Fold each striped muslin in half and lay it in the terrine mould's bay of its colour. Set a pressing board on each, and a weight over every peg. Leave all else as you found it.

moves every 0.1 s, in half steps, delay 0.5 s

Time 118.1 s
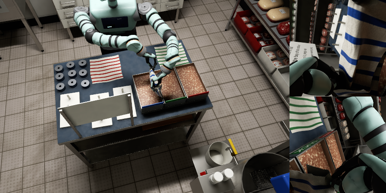C560 R510760452512588453597500525000t515541602i518552604m505540605e418735494 L519765415513586451597500525000t512444595i517461600m501446604e539751509

hold
hold
hold
R496496505 L496496505
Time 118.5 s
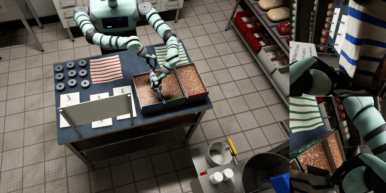C560 R511761452512588453597500525000t515541602i518552604m505540605e418736494 L519766415513586450597500525000t512444595i517461600m501446604e540752509

hold
hold
hold
hold
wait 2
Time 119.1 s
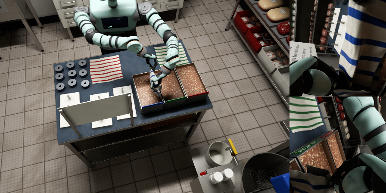C560 R511761452512588453597500525000t515541602i518552604m505540605e418736494 L519766416513586450597500525000t512444595i517461600m501446604e540752509

R496496505
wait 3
R498498504 L498498504
R499502503 L498500504
R500506504 L498504504
R500508504 L498508504
R499512503 L498510504498498501500
R498514504 L497510502
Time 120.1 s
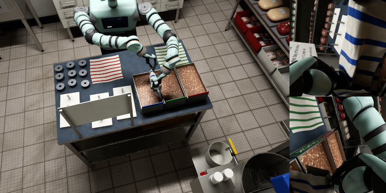C560 R510761452512588453597500525000t515541602i518552604m505540605e418736494 L519766416513586450597500525000t512444595i517461600m501446604e540752509

R495514503 L494510501
R488512500498500501500 L491510501
R484512500 L489510502
R484512500 L489510502
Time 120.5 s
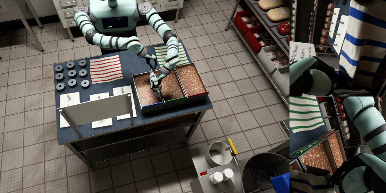C560 R511763452512588453597500525000t515541602i518552604m505540605e418737493 L519768416513586450597500525000t512444595i517461600m501446604e541754510

R484512500 L488508500
R484510500 L489508502
R484512500 L489510502
R486512499 L489510502
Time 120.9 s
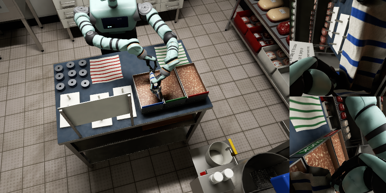C560 R511766452512587453597500525000t515541602i518552604m505540605e417739493 L518771415513586450597501526000t512444595i517462600m501446604e541756510

R486512499 L489508502
R484512500 L489508502
R484512500e488506495 L488508500
R484512500 L488508500
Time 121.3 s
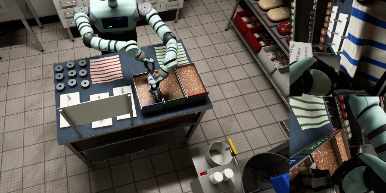C560 R507770451512587453597500525000t515541602i518552604m505540605e412741490 L516774415513586450597501526000t512444595i517462600m501446604e540758509

R484510500 L489510502
R486510499 L489510502
R487510501 L491508501
R487508501 L492506502
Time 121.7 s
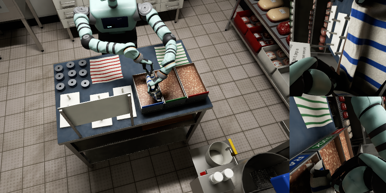C560 R504774450512587453597500525000t515541602i518552604m505540605e409743489 L514777414513586450597501526000t512444595i517462600m501446604e539759509

R491504501 L492502502
R494502501
L498498504
L498498504
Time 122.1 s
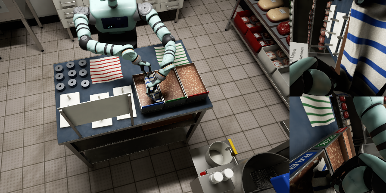C560 R502776449512587453597500525000t515541602i518552604m505540605e407744488 L512780414513586450597501526000t512444595i517462600m501446604e539761509

hold
hold
R495498503 L497496502
R492498502 L495498503
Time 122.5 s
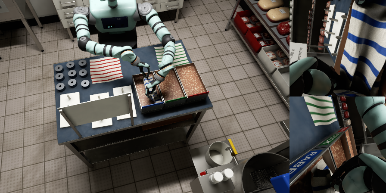C560 R500779449512587453597500526000t515541602i518552604m505540605e405745488 L511781414513586450597501526000t512444595i517462600m501446604e538762509

R491500501 L492500502
R488504500 L491502501
R486506499 L491504501
R484508500 L489506502
